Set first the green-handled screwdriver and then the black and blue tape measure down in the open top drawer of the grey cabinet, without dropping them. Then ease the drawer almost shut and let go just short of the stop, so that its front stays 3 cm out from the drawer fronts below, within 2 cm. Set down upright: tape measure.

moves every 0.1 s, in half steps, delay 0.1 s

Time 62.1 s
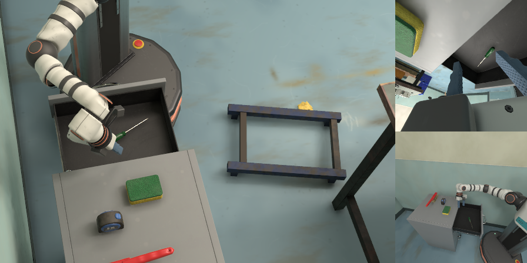C561 R483916458537592512411532531066e429875510

R506474447464488507500
R508480446464488507500
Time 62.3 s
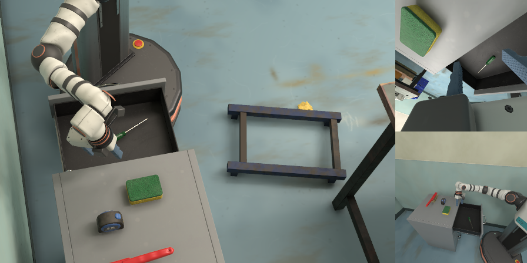C561 R484912452535594502408533522077e432878509

R510486445465488509512
R510490445466488511500
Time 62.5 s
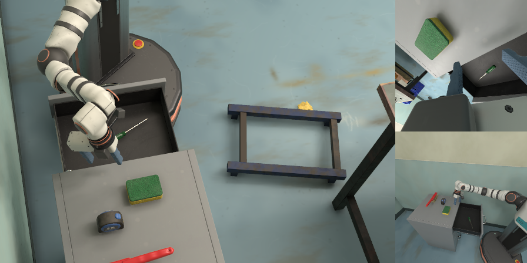C561 R484910446532594491407533513077e436881508

R511492443466488511506
R513496442466488511500
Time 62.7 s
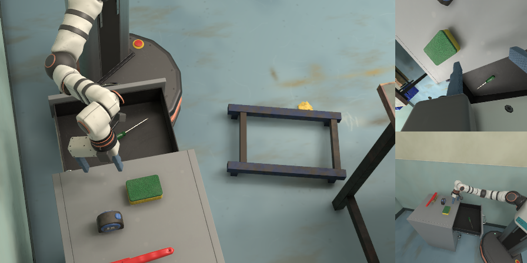C561 R485908440529594481405531505089e442884507

R513496444466488512500
R513496444468488516500
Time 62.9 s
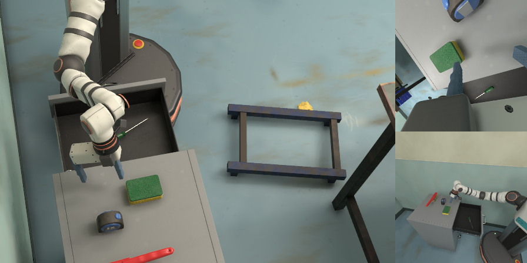C561 R486907433527592470404527496096e447887506

R515494443468488516500
R516494445468490516500
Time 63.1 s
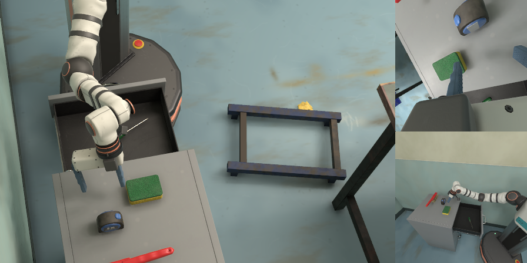C561 R487907427523589461403521489096e454888506

R515492448470490517500
R515492454475490518500
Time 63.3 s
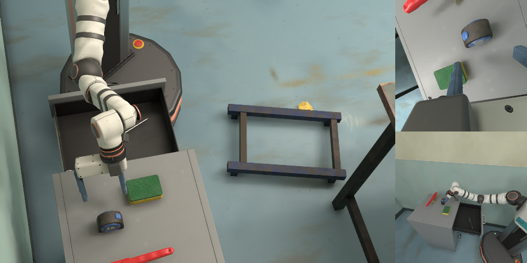C561 R489906421520585452402513483096e459889506

R513492465478492515500
R508496482486496507500
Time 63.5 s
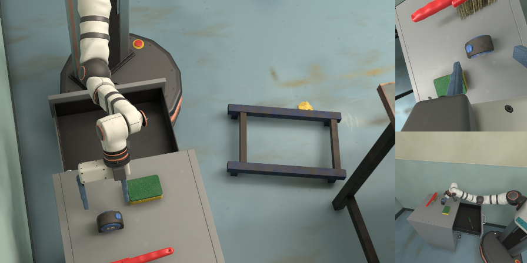C561 R490905415517582445403505478096e465888505

hold
R503500501498500501500
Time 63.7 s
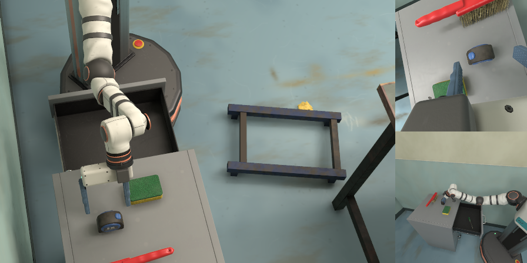C561 R491904413515579441403500476096e467888506

hold
hold
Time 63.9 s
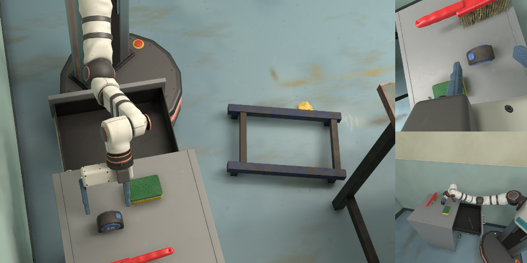C561 R491905412515579440403500476096e467888506

R501524491
R501548478
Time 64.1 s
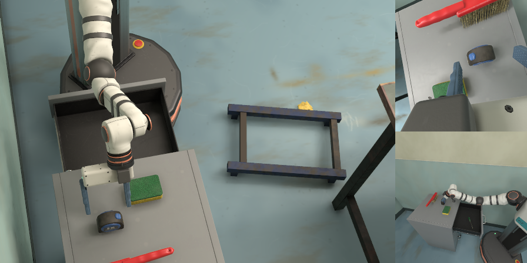C561 R491905412515579440403500476096e467888506

R501556474
R502550478
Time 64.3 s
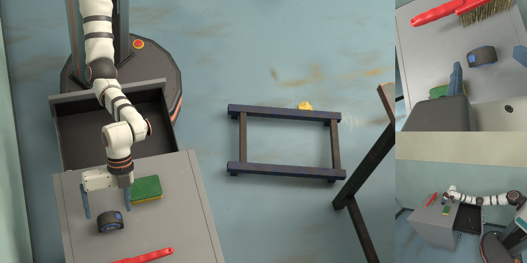C561 R491910410515579440403500475096e469888506

R503538486
R499524492498502501477
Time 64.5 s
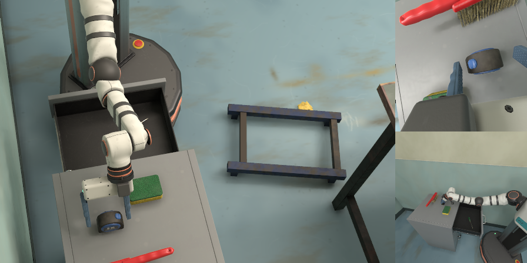C561 R492916407515579441403500475096e472886505

R492514495
R484508497
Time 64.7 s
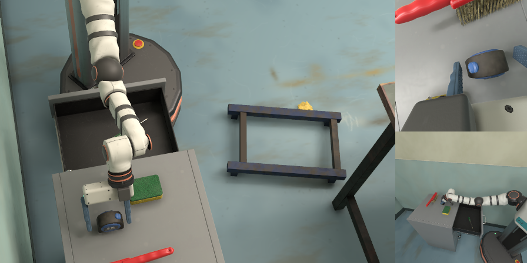C561 R492919406515579440403500476094e473885505

R487502500
hold
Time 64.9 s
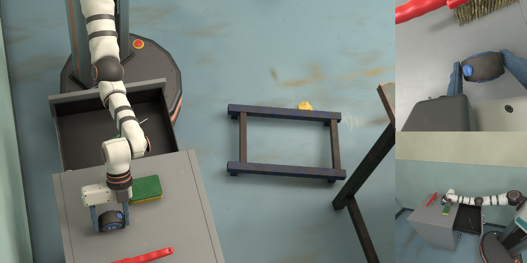C561 R490920405515579440403500476073e473884505

hold
R500498504500500500460
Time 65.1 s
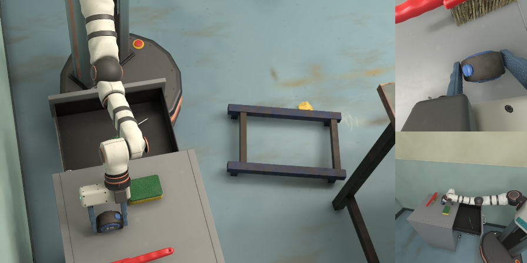C561 R490920405514579440403500476073e472884505

R500498504500500500460
R499498503500500500460
R499498503500500500460
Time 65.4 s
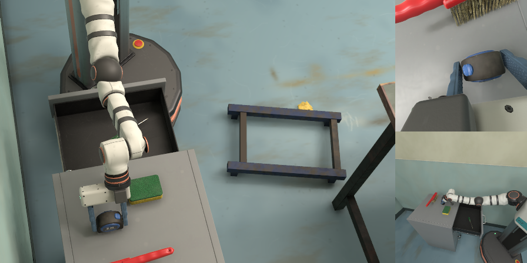C561 R490920405514579440403500476070e472885505

R501498504499500498490
R501498504499500498490
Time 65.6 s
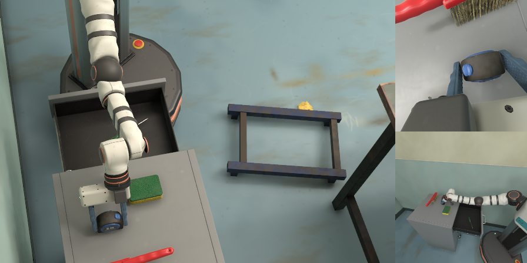C561 R490920405514579440403500476070e472884505

R500496504500500500490
R498482507
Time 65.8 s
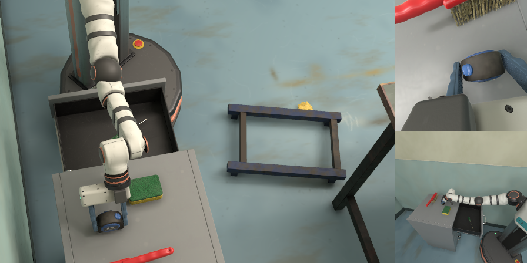C561 R490920405515579440403500476070e472885505

R497466510
R496452512
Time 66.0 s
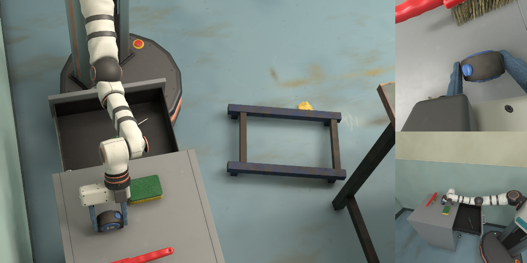C561 R490918405515579440403500476069e471885505

R495448515
R498464511
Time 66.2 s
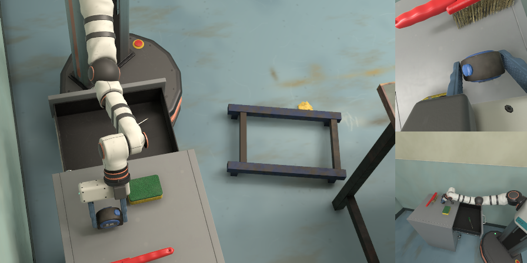C561 R489914406515579440403500476069e470886505

hold
hold
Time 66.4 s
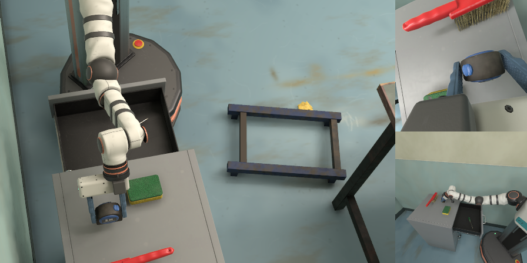C561 R489910407515579440403500476069e469886505

R499496503
hold
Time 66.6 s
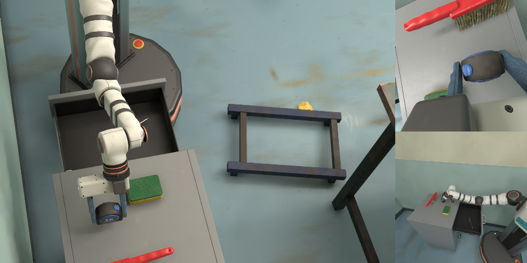C561 R489910407515579440403500476069e469885505

hold
hold
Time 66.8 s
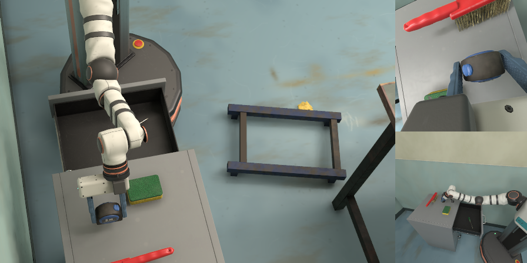C561 R489910407515579440403500476069e469885505

R498496505
hold
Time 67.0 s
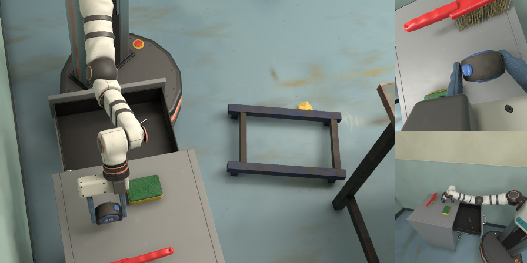C561 R489910407515579440403500476069e469885505

hold
hold
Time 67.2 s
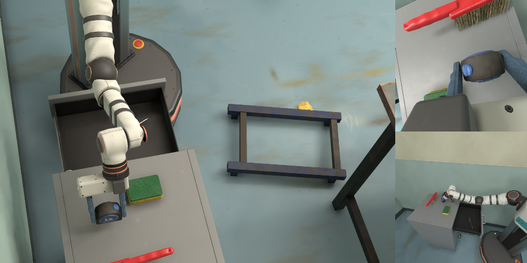C561 R489910407515579440403500476069e469886505

R502490516499500503500
R501486532500502504500
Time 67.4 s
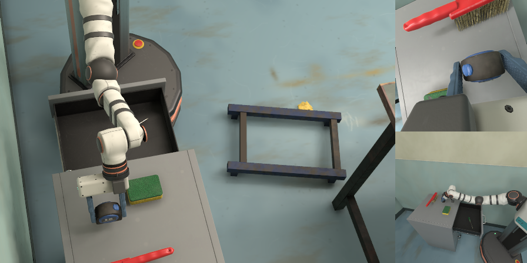C561 R489910408515579440403500476069e469886505

R499484545500502504500
R502484557498502505500
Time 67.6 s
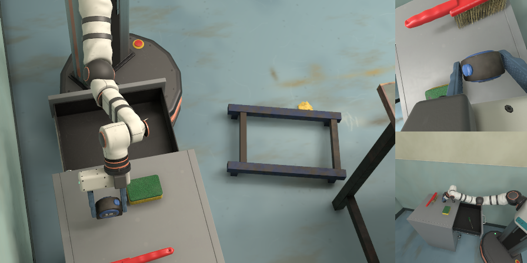C561 R489909411512579440403498477069e467889506

R503482567498502505500
R504482575498502505500
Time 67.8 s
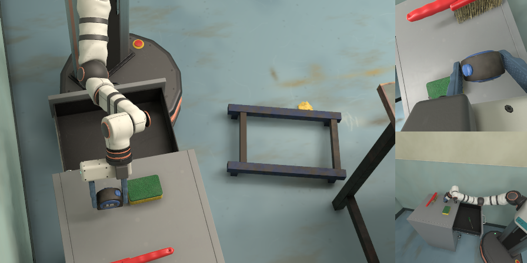C561 R489907418510578438402496479069e462893508

R505486583498500507500
R506494592498500507500
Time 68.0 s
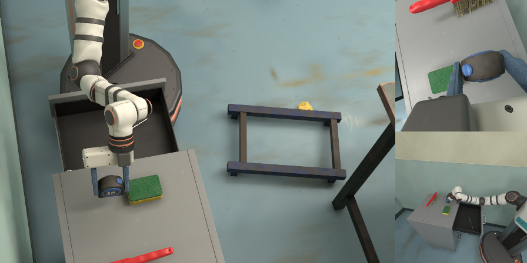C561 R489905426508577437402494480069e457896510

R505502596498502505500
R506512598500500504500
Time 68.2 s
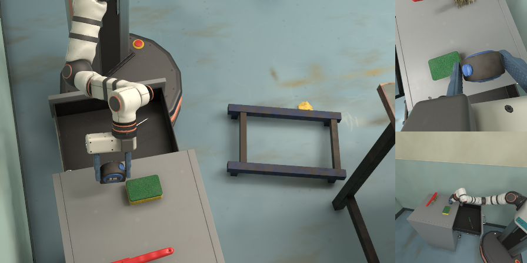C561 R490905436505577436402491481069e450899513

R502524599501500504500
R500534598501500504500
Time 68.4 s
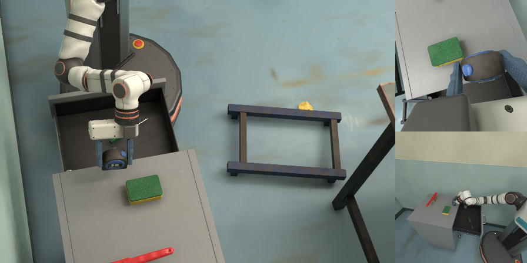C561 R490906447504576435402490482069e444901516

R500546592
R497560580504498500500
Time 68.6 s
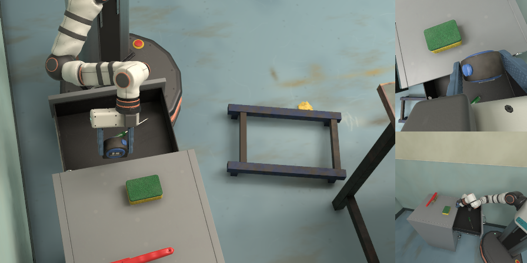C561 R490911457503576435402488482069e437901519

R495578557506496498500
R495592538504496494500
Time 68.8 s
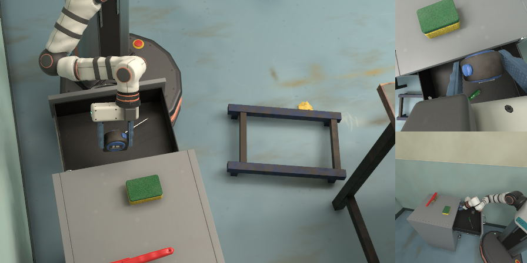C561 R489918465504577436402489481069e432902524

R494598524504496492500
R492594518503496490500
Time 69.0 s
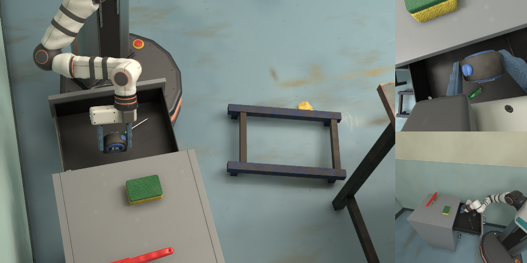C561 R488929468507578437402492480069e427903529

R490582512503496490500
R491570510504496492500
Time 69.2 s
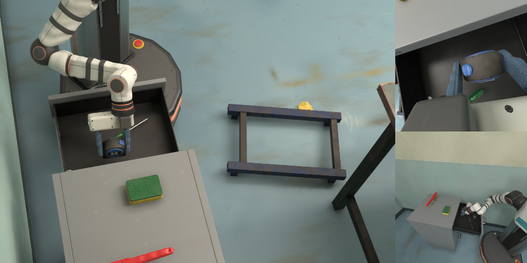C561 R487939469511578438403496478069e424905535

R494556507
R497542503502498499500
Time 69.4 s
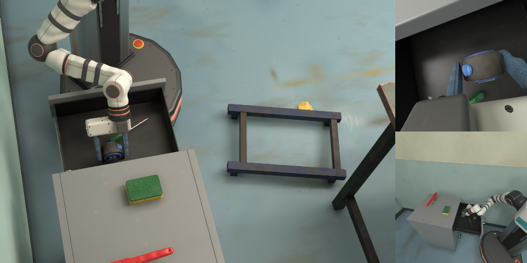C561 R486948470514578440403499476069e422908540

R499526503
R501514502
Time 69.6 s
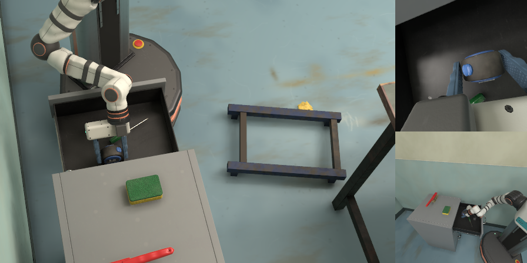C561 R486950470515579440403500475069e423909542

R501508502
R501506502500502500526
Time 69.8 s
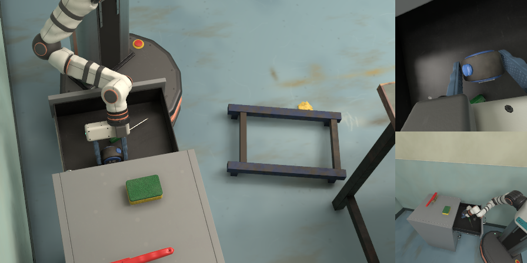C561 R486952470515579440403500476069e424910543

hold
R501500502500500500500
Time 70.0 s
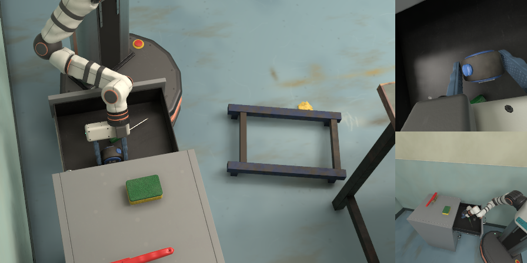C561 R486952470515579440403500476069e424911544

R503500501
hold
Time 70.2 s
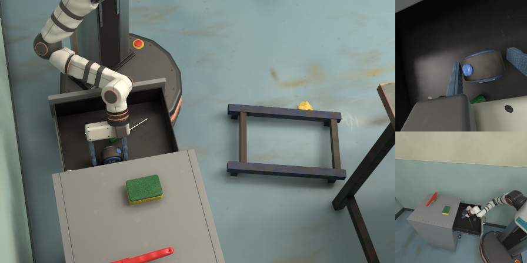C561 R486952470515579440403500476095e424911544

hold
hold
R507498502
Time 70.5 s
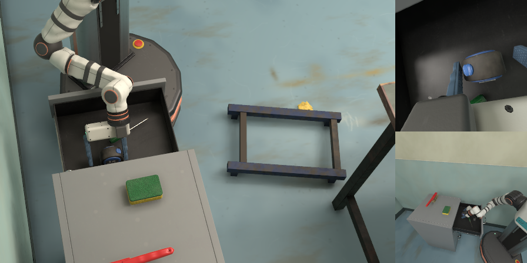C561 R486952470515579440403500476096e425911544

R511498502
R510498503
